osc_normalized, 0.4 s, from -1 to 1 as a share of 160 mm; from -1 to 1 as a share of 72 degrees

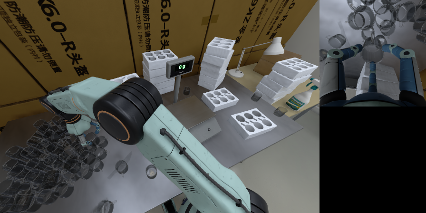R 455 395 965, 0 0 -100, 100 -7 0, 53, tips 0 -35 146, 29 17 146, -30 17 146. Base. Head -22 47. Camera 48 180 1505, 63 -26 -73, -38 -93 0

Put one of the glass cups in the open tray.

[-0.321, -0.504, 0.163, -0.001, 0.000, -0.113, 0.46, 0.000, 0.000, 0.000, 0.000, 0.000, 0.000, 0.000, 0.000, 0.000, 0.000, 0.000, 0.000, 0.000, 0.000]
